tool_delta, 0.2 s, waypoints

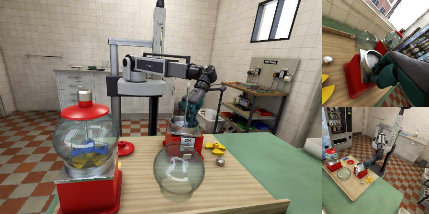R 149 256 626, -10 99 -11, -65 -15 -75, 6, tips 15 41 122, 24 63 123, 6 62 123, -8 32 78, -18 32 70. Base. Camera 401, 2 32 95, 100 -6 0

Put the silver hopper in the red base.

R496502500500501491494t502515493i499490498m500491497r500499496l501499496 B500500500
